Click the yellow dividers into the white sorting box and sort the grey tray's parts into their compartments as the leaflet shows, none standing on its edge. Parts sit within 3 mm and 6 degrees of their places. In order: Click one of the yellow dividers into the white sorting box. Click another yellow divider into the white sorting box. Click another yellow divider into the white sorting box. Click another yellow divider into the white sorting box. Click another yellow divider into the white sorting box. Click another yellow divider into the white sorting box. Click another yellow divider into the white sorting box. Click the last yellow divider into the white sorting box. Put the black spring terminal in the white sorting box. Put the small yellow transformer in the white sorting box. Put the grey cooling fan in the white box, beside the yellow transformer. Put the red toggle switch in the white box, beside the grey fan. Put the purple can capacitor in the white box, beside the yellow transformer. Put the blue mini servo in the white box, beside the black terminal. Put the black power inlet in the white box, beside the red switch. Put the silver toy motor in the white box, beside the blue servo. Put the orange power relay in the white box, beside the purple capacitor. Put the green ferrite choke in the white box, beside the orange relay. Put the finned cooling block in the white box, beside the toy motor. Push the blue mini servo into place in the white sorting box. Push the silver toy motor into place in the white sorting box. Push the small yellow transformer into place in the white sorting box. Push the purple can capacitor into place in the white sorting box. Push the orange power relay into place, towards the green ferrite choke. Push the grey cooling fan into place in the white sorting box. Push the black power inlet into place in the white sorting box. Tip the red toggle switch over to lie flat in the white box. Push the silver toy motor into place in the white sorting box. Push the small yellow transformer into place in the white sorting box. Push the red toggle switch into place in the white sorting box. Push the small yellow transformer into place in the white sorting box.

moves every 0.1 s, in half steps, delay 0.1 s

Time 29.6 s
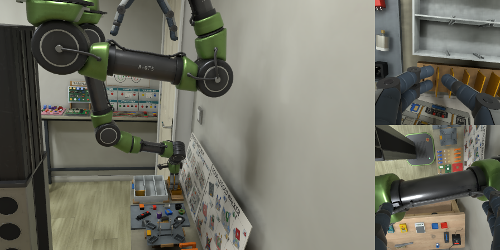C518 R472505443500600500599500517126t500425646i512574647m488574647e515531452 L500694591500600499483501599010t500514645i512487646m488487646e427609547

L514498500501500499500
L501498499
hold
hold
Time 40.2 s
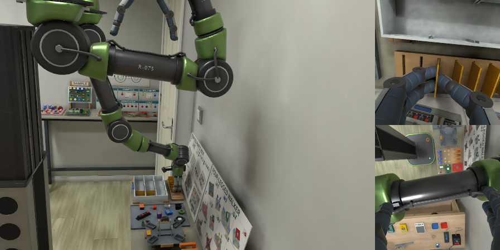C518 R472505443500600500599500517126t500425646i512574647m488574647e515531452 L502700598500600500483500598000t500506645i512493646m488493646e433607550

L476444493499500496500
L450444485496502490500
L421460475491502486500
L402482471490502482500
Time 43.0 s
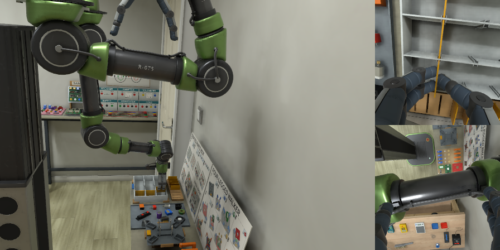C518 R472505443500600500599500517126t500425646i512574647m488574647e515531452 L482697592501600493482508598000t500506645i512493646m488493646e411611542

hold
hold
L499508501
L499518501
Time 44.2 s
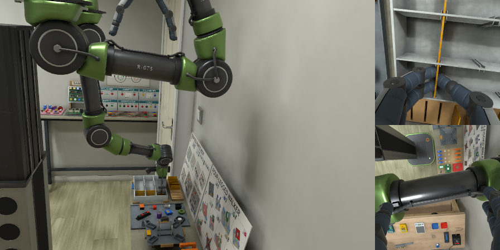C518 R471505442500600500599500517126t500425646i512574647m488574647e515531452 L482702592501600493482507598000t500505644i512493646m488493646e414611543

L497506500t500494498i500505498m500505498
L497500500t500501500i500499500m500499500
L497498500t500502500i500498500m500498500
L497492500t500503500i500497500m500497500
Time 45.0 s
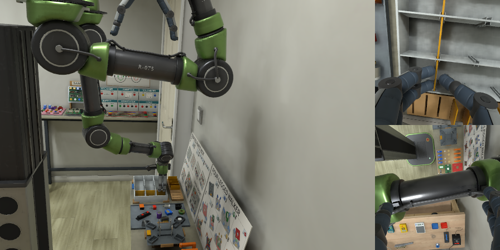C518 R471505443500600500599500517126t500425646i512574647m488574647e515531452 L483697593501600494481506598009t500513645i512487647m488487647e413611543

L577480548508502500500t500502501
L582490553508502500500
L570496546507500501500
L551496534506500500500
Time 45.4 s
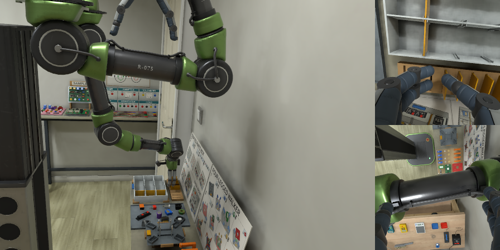C518 R472505443500600500599500517126t500425646i512574647m488574647e515531452 L496694601500600498483502598011t500515646i512487647m488486646e423610548

L526496517
hold
hold
hold
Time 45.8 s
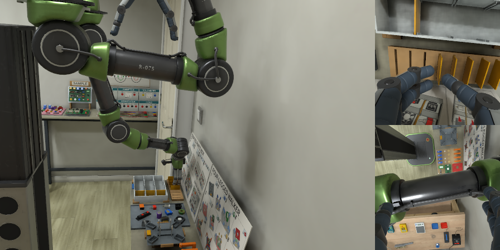C518 R471505443500600500599500517126t500425646i512574647m488574647e515531452 L501694605500600500482500598011t500515646i512487647m488487646e431608551

L499498499
hold
hold
hold
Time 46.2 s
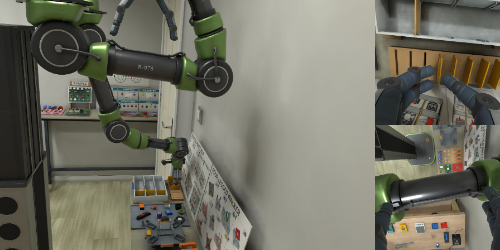C518 R472505443500600500599500517126t500425646i512574647m488574647e515531452 L501694605500600500482500598011t500515646i512487647m488487646e431608551

L499498499
hold
hold
hold
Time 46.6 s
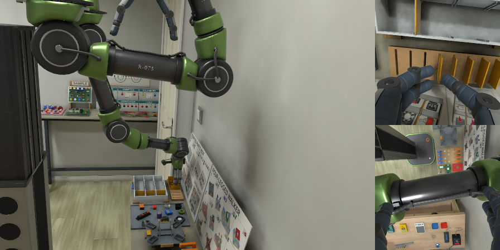C518 R472505443500600500599500517126t500425646i512574647m488574647e515531452 L501694605500600500482500598011t500515646i512487647m488487646e431608551

hold
L499512499
L497526500501502501500
L496536501
L497536503
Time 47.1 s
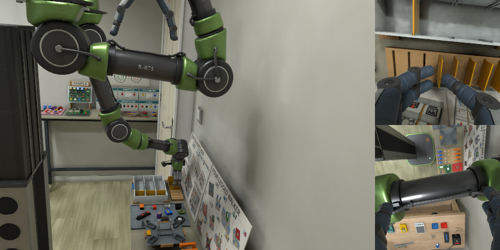C518 R472505443500600500599500517126t500425646i512574647m488574647e515531452 L501698605500600500483500599011t500515646i512487647m488487646e432607552

L499524501
hold
hold
Lt500495500i500504500m500504500
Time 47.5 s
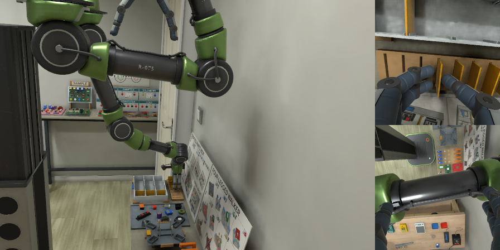C518 R472505443500600500599500517126t500425646i512574647m488574647e515531452 L501701605500600500483500599011t500515646i512487647m488487646e434606553

Lt500494500i500505500m500505500
Lt500494500i500505500m500505500
Lt500494500i500505500m500505500
Li500505500m500505500
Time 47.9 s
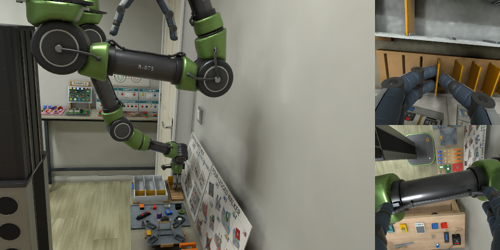C518 R472505443500600500599500517126t500425646i512574647m488574647e515531452 L501701605500600500483500599000t500509646i512491647m488491647e434606553

Lt500495497i500503498m500503498
Lt500486492i500510495m500510495
Lt500478486i500517491m500516491
Lt500477486i500519490m500518491
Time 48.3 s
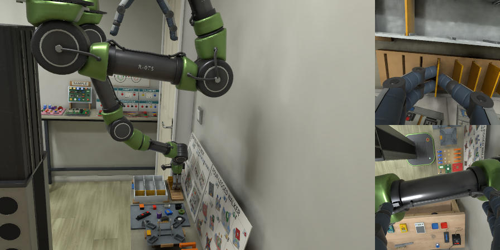C518 R472505443500600500599500517126t500425646i512574647m488574647e515531452 L501701605500600500483500599000t500507645i512492646m488492646e434606553

Lm500518491
L497494500
L497476500
L493456499
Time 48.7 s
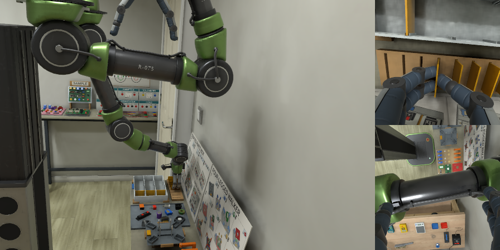C518 R472505443500600500599500517126t500425646i512574647m488574647e515531452 L501700605500600500483500599000t500506644i512493646m488493646e433607553

L472442497500500497500
L441444495497500494500
L405462494496498490500
L381482492494498489500
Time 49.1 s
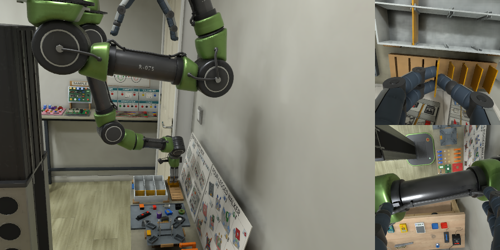C518 R472505443500600500599500517126t500425646i512574647m488574647e515531452 L492691605503600499483501599000t500506644i512493646m488493646e420610547

L371496491494498486500
L378500492496500487500
L401502492496500490500
L426502495496500493500
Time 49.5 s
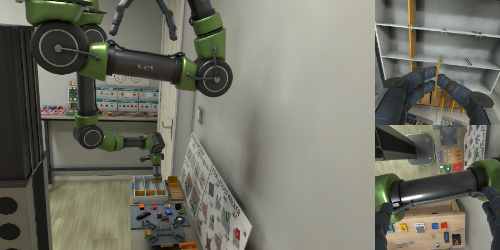C518 R471505443500600500599500517126t500425646i512574647m488574647e515531452 L471690603511599496483506598000t500506644i512493646m488493646e402611536

L459500496
L482500499
Lt500479488i500519490m500519490
hold
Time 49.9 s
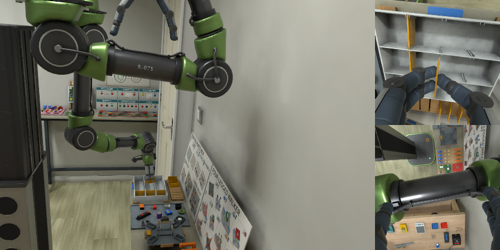C518 R472505443500600500599500517126t500425646i512574647m488574647e515531452 L466691603513599494483508598000t500506644i512493646m488493646e399611533

hold
hold
hold
L499500499501500499500
L499506499
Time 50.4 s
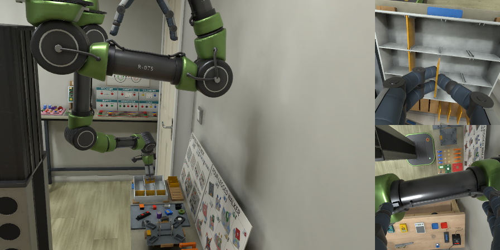C518 R472505443500600500599500517126t500425646i512574647m488574647e515531452 L466691603513599494483508598000t500506644i512493646m488493646e399611533

L496510499500500497500
L496512499
L496510499
L496506499
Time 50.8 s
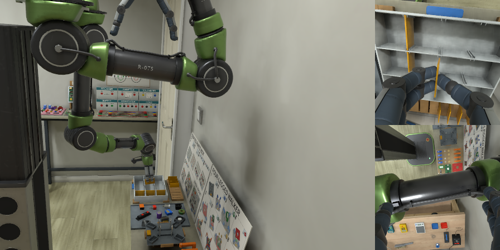C518 R472505443500600500599500517126t500425646i512574647m488574647e515531452 L465693603514599494483508598000t500506644i512493646m488493646e399611533

L494504500
L496504499500500503500
L499506499500500508500
L501508499500500511500
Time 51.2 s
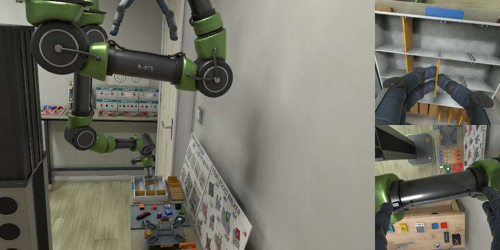C518 R472505443500600500599500517126t500425646i512574647m488574647e515531452 L465694603513599495483508598000t500506644i512493646m488493646e400611534

L503512500499500513500
L503512500497500511500
L503512500497500511500
L503508500499500510500
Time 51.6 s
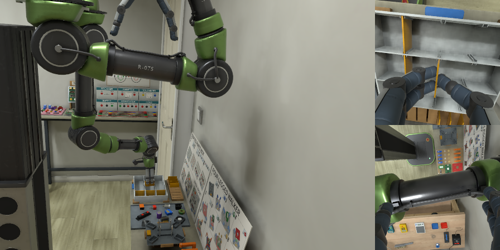C518 R472505443500600500599500517126t500425646i512574647m488574647e515531452 L466696603505600494482507598000t500506644i512493646m488493646e403611537

hold
L500500500
hold
hold
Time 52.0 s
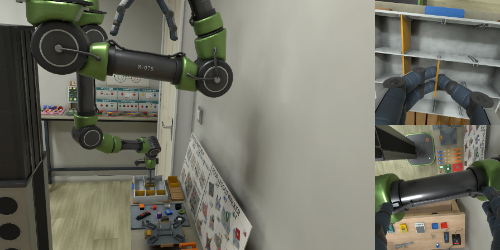C518 R472505443500600500599500517126t500425646i512574647m488574647e515531452 L466697603502600493482507598000t500506644i512493646m488493646e405612538

L497508500
L497518500
L497526500t500480489i500520490
L499526499
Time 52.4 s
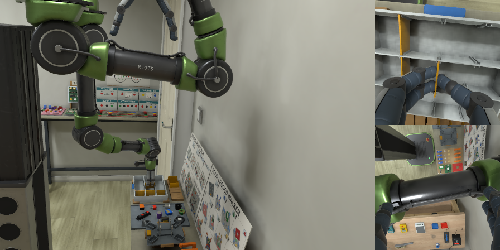C518 R472505443500600500599500517126t500425646i512574647m488574647e515531452 L466699603502600493482507598000t500506644i512493646m488493646e405612539

L499524499
L497518500
L497516500
L497516500
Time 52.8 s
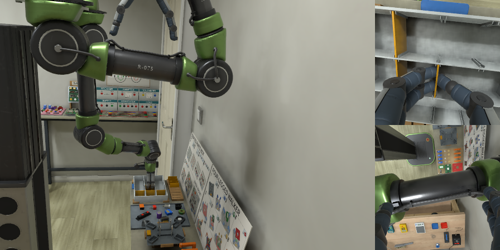C518 R471505442500600500599500517126t500425646i512574647m488574647e515531452 L466702603502600493482507598000t500506644i512493646m488493646e406611540

L497516500
L497514500t500485492i500515493m500515493
L497508500t500495498i500505498m500505498
L497502500t500501500i500499500m500499500
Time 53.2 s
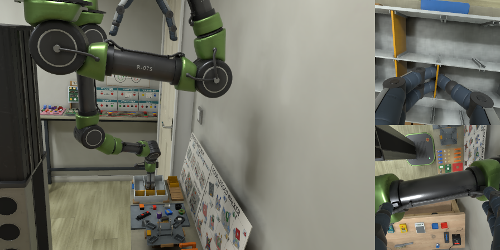C518 R472506442500600500599500517126t500425646i512574647m488574647e515531452 L466702603502600493482507598000t500506644i512493646m488492646e407611540

L497498500t500502500i500498500m500498500
L497494500t500503500i500497500m500497500
L499476499t500504500i500497500m500497500
L504460499
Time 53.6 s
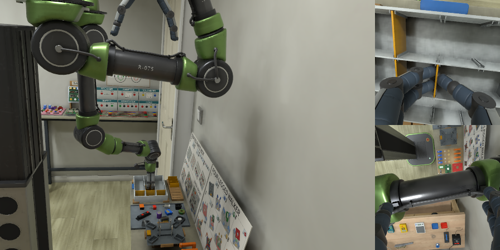C518 R472505443500600500599500517126t500425646i512574647m488574647e515531452 L466701603502600493482507598003t500509644i512489646m488489646e406612539

L531458505503500500500
L565466514t500503500i500499500
L598478523506502500500t500503501i500499500m500499500
L611490527507500501500
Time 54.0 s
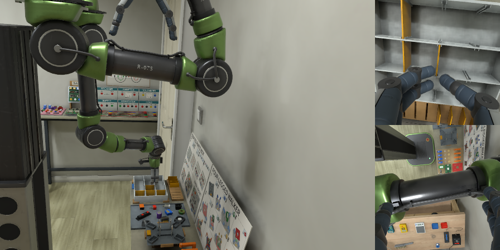C518 R471505443500600500599500517126t500425646i512574647m488574647e515531452 L476694605502600495482505598008t500513645i512488646m488488646e411611543

L611496527509500503500
L602496525507500501500i500499500
L581494518t500501500
L558494512503500500500
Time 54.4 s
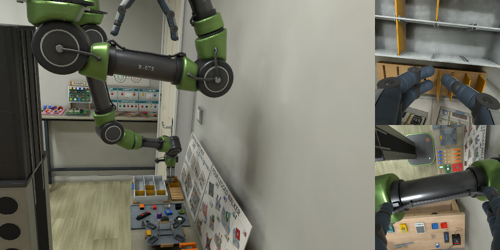C518 R472505443500600500599500517126t500425646i512574647m488574647e515531452 L495694610500600499482501598010t500514645i512487646m488487646e428608552

L531496505503500500500
hold
hold
hold
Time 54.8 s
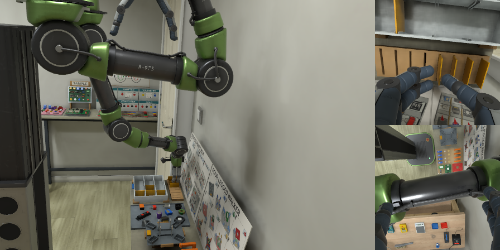C518 R472505443500600500599500517126t500425646i512574647m488574647e515531452 L499694611500600501482499598011t500515645i512487646m488487646e432607554

hold
L499512501
L499528501
L497536503500502500500
L497536503
